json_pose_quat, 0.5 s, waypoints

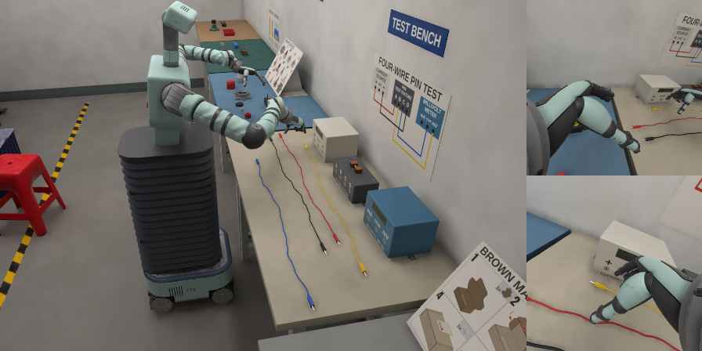R 557 -67 922, 5 42 -91, 99 -15 -2, 54, tips 13 -6 105, 13 84 105, 5 37 62. L 423 250 1052, 12 -78 -61, -99 -15 0, 81, tips 13 10 103, 18 -89 104, 3 -90 105. Base. Camera 109 -1675 1709, 15 84 -52, 98 -19 -1
{"right": {"position": [0.557, -0.067, 0.922], "rotation": [0.148, -0.742, -0.635, -0.158], "gripper": 0.054, "thumb": [0.013, -0.006, 0.105], "index": [0.013, 0.084, 0.105], "middle": [0.005, 0.037, 0.062]}, "left": {"position": [0.423, 0.250, 1.052], "rotation": [0.287, 0.683, -0.584, 0.334], "gripper": 0.081, "thumb": [0.013, 0.010, 0.103], "index": [0.018, -0.089, 0.104], "middle": [0.003, -0.090, 0.105]}, "base": [0.000, 0.000, 0.000]}

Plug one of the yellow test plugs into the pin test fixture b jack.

{"right": {"position": [0.595, -0.068, 0.855], "rotation": [0.115, -0.735, -0.660, -0.108], "gripper": 0.053, "thumb": [0.013, -0.006, 0.104], "index": [0.013, 0.085, 0.105], "middle": [0.005, 0.037, 0.063]}, "left": {"position": [0.422, 0.248, 1.053], "rotation": [0.286, 0.683, -0.584, 0.333], "middle": [0.003, -0.089, 0.105]}}
